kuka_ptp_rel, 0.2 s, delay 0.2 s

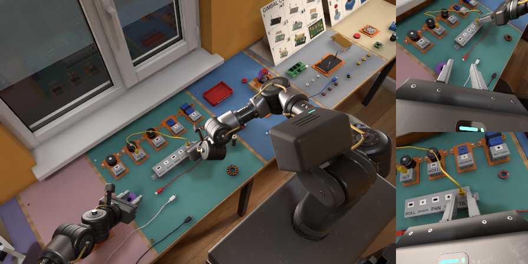R joints 66 21 -99 97 -49 -65 -35, 589 -112 57, 70 0 -72, 0 -100 1, 23. L joints 90 55 -124 116 -11 -7 -104, 510 199 162, 36 -64 -68, -88 -47 -2, 40. Torso joints 758. Base. Camera 32 243 1130, 46 -33 -83, -64 -77 -5

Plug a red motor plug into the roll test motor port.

R: PTP_REL {A1 3.07, A2 -0.87, A3 0.10, A4 3.83, A5 -12.73, A6 4.46, A7 17.33}
L: PTP_REL {A1 -0.01, A2 -0.01, A3 0.00, A4 -0.06, A5 0.01, A6 0.05, A7 0.00}
